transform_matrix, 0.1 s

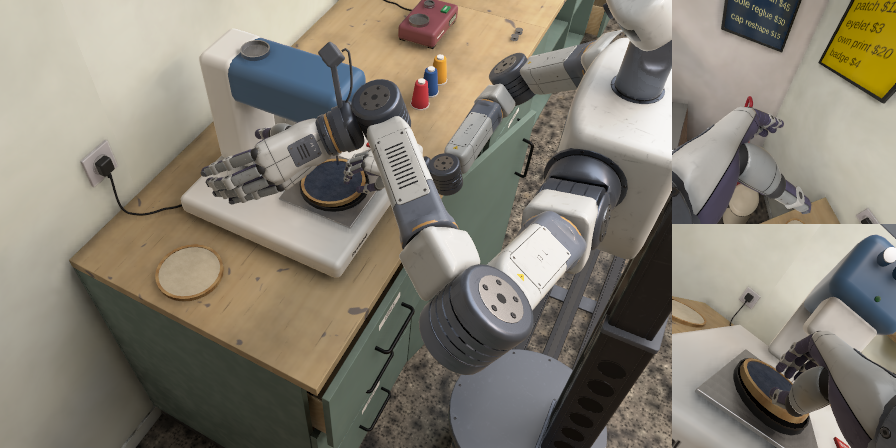R 552 26 126, 64 11 -76, 75 13 65, 21, tips 15 29 124, 21 65 125, 4 64 125, -12 65 122, -28 67 110. L 523 424 565, 88 0 -48, -5 -99 -10, 96, tips 15 12 123, 21 -106 124, 4 -106 125, -13 -107 122, -28 -104 102. Camera 35 938 1203, 35 -55 -76, -87 -50 -4
right matrix: -0.168 0.747 0.644 0.552 0.986 0.128 0.109 0.026 -0.001 0.653 -0.757 0.126; gripper: 0.021; thumb: 0.015 0.029 0.124; index: 0.021 0.065 0.125; middle: 0.004 0.064 0.125; ring: -0.012 0.065 0.122; little: -0.028 0.067 0.110
left matrix: 0.473 -0.051 0.880 0.523 -0.114 -0.993 0.004 0.424 0.874 -0.103 -0.475 0.565; gripper: 0.096; thumb: 0.015 0.012 0.123; index: 0.021 -0.106 0.124; middle: 0.004 -0.106 0.125; ring: -0.013 -0.107 0.122; little: -0.028 -0.104 0.102

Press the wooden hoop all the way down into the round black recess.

right matrix: -0.169 0.746 0.644 0.552 0.986 0.128 0.110 0.026 -0.001 0.653 -0.757 0.126; gripper: 0.029; thumb: 0.052 0.051 0.116; index: 0.023 0.103 0.122; middle: 0.004 0.094 0.128; ring: -0.014 0.081 0.124; little: -0.029 0.073 0.110
left matrix: 0.473 -0.051 0.880 0.524 -0.114 -0.993 0.004 0.424 0.874 -0.102 -0.476 0.564
